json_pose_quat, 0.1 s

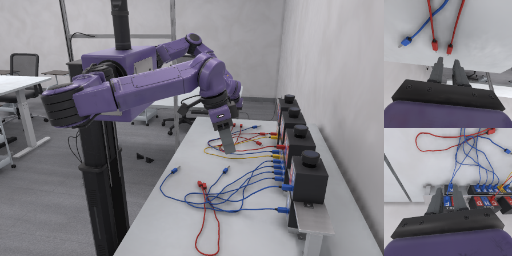R 505 -378 1115, 28 8 -96, -25 97 1, 26. L 468 453 914, 5 47 -88, -99 11 0, 26. Base. Camera 559 -1087 1446, -20 91 -37, 98 21 -1
{"right": {"position": [0.505, -0.378, 1.115], "rotation": [0.143, -0.122, 0.982, 0.020], "gripper": 0.026}, "left": {"position": [0.468, 0.453, 0.914], "rotation": [0.180, -0.649, 0.721, 0.161], "gripper": 0.026}, "base": [0.000, 0.000, 0.000]}

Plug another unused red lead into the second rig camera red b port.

{"right": {"position": [0.505, -0.379, 1.115]}, "left": {"position": [0.468, 0.452, 0.901]}, "base": [0.000, 0.000, 0.001]}
